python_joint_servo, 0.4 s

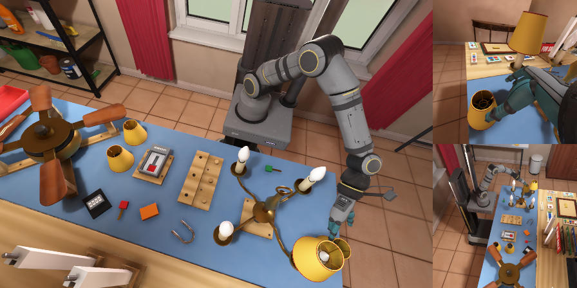R joints -48 32 2 98 110 -43 -24, 492 337 902, 38 41 -83, 73 -69 0, 55, tips 13 -7 104, 13 85 105, 5 36 62. Torso joints 498. Base. Camera 704 -23 1511, -54 -10 -83, -27 96 6
arm.servo_j([-0.830, 0.553, 0.043, 1.711, 1.924, -0.746, -0.420])
arm.gripper.move(0.055)
arm.move_thumb(0.013, -0.007, 0.104)
arm.move_index(0.013, 0.085, 0.105)
arm.move_middle(0.005, 0.036, 0.062)
torso.move(0.498)
base.move(0.000, 0.000, 0.000)

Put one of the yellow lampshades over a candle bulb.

arm.servo_j([-0.844, 0.731, 0.030, 1.563, 1.887, -0.744, -0.366])
arm.gripper.move(0.054)
arm.move_middle(0.005, 0.037, 0.061)
